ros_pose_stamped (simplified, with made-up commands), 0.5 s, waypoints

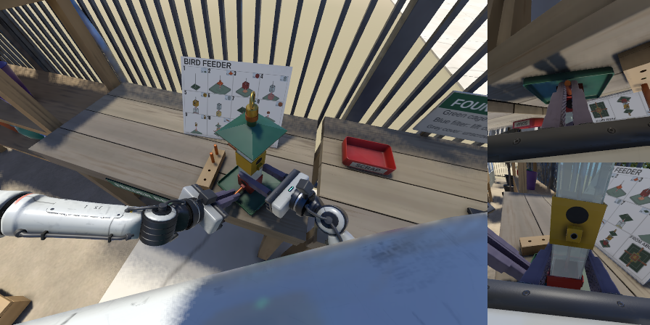R 428 -98 98, 81 53 -24, 55 -83 3, 52. L 383 -34 35, 43 -62 -66, 82 57 0, 11. Base. Head -12 54. Camera 142 -15 541, 58 -13 -81, -21 -98 0
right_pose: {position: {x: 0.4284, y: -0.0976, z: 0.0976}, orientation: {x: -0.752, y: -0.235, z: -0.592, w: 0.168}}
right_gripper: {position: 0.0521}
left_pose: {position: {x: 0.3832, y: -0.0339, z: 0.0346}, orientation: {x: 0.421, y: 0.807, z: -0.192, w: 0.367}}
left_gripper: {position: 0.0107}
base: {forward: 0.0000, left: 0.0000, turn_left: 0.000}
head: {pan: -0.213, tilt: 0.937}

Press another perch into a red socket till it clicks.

right_pose: {position: {x: 0.4243, y: -0.0894, z: 0.0961}, orientation: {x: -0.750, y: -0.233, z: -0.592, w: 0.181}}
right_gripper: {position: 0.0452}
left_pose: {position: {x: 0.3784, y: -0.0252, z: 0.0344}, orientation: {x: 0.425, y: 0.802, z: -0.195, w: 0.370}}
left_gripper: {position: 0.0316}
